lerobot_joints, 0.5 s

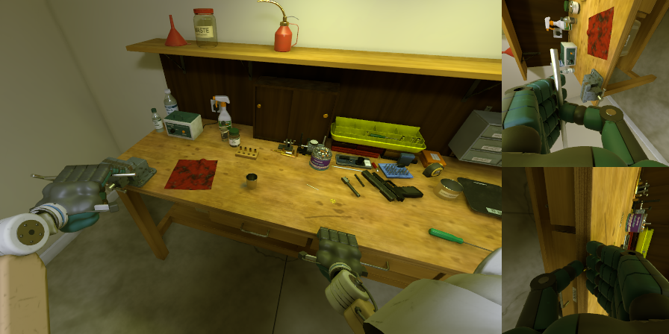R joints -36 9 116 -39 -43 64, 304 -480 6, 59 -59 -55, 39 -39 83, 4, tips 0 -17 181, 43 12 184, 14 12 184, -14 12 184, -43 12 184. L joints 19 6 108 23 -64 -14, 669 139 249, 81 -36 -46, -42 19 -89, 0, tips 0 -29 148, 43 -48 185, 14 -48 185, -14 -48 185, -43 -48 185. Torso joints 687. Camera 91 -40 695, 68 -36 -65, -46 -89 0
{"right_j1.pos": -35.7, "right_j2.pos": 9.0, "right_j3.pos": 116.2, "right_j4.pos": -38.5, "right_j5.pos": -43.4, "right_j6.pos": 63.7, "right_grip.pos": 3, "right_thumb_x.pos": 0.0, "right_thumb_y.pos": -17.3, "right_thumb_z.pos": 180.8, "right_index_x.pos": 42.7, "right_index_y.pos": 12.4, "right_index_z.pos": 183.6, "right_middle_x.pos": 14.2, "right_middle_y.pos": 12.4, "right_middle_z.pos": 183.6, "right_ring_x.pos": -14.2, "right_ring_y.pos": 12.4, "right_ring_z.pos": 183.6, "right_little_x.pos": -42.7, "right_little_y.pos": 12.4, "right_little_z.pos": 183.6, "left_j1.pos": 19.0, "left_j2.pos": 6.2, "left_j3.pos": 107.8, "left_j4.pos": 23.4, "left_j5.pos": -64.4, "left_j6.pos": -14.0, "left_grip.pos": 0, "left_thumb_x.pos": 0.0, "left_thumb_y.pos": -28.7, "left_thumb_z.pos": 148.3, "left_index_x.pos": 42.7, "left_index_y.pos": -47.7, "left_index_z.pos": 185.3, "left_middle_x.pos": 14.2, "left_middle_y.pos": -47.7, "left_middle_z.pos": 185.3, "left_ring_x.pos": -14.2, "left_ring_y.pos": -47.7, "left_ring_z.pos": 185.3, "left_little_x.pos": -42.7, "left_little_y.pos": -47.7, "left_little_z.pos": 185.3, "t1.pos": 686.5}

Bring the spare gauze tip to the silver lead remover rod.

{"right_j1.pos": -36.0, "right_j2.pos": 8.7, "right_j3.pos": 116.3, "right_j4.pos": -38.4, "right_j5.pos": -43.4, "right_j6.pos": 63.4, "right_grip.pos": 1, "right_thumb_x.pos": 0.0, "right_thumb_y.pos": -12.9, "right_thumb_z.pos": 178.8, "right_index_x.pos": 42.7, "right_index_y.pos": 15.6, "right_index_z.pos": 183.4, "right_middle_x.pos": 14.2, "right_middle_y.pos": 15.6, "right_middle_z.pos": 183.4, "right_ring_x.pos": -14.2, "right_ring_y.pos": 15.7, "right_ring_z.pos": 183.4, "right_little_x.pos": -42.7, "right_little_y.pos": 15.6, "right_little_z.pos": 183.4, "left_j1.pos": 19.1, "left_j2.pos": 6.2, "left_j3.pos": 107.8, "left_j4.pos": 23.4, "left_j5.pos": -64.4, "left_j6.pos": -14.0, "left_grip.pos": 0, "left_thumb_x.pos": 0.0, "left_thumb_y.pos": -34.1, "left_thumb_z.pos": 145.5, "left_index_x.pos": 42.7, "left_index_y.pos": -36.7, "left_index_z.pos": 184.0, "left_middle_x.pos": 14.2, "left_middle_y.pos": -36.7, "left_middle_z.pos": 184.0, "left_ring_x.pos": -14.2, "left_ring_y.pos": -36.7, "left_ring_z.pos": 184.0, "left_little_x.pos": -42.7, "left_little_y.pos": -36.7, "left_little_z.pos": 184.0, "t1.pos": 686.5}
